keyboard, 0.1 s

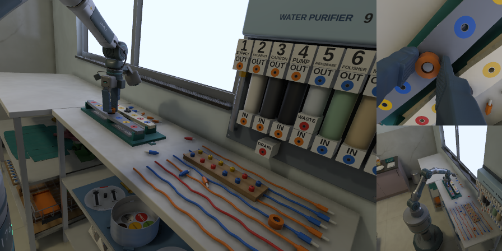R -294 289 920, -1 100 1, 28 0 96, 30. Base. Camera 1197, 5 33 94, 99 -15 0

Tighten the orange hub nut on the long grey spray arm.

> d1 e5 x5
